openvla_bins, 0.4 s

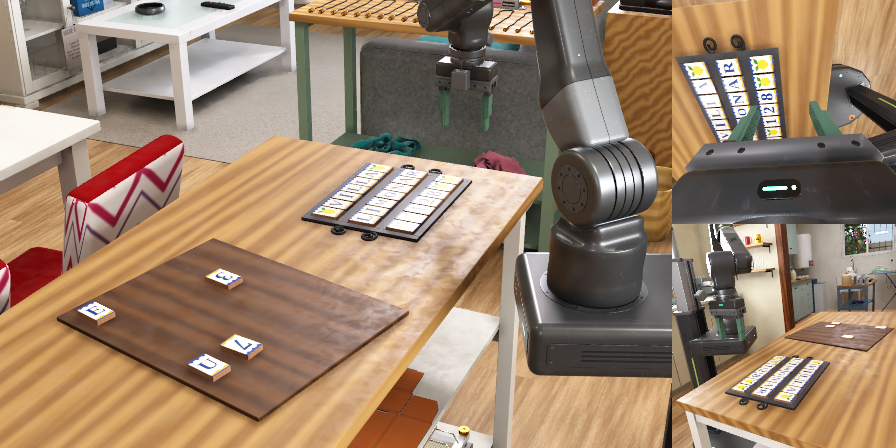R 253 -202 1954, 2 90 44, 90 18 -40, 72. Camera 834, -2 -90 -43

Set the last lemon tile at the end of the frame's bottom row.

129 126 122 128 128 128 166
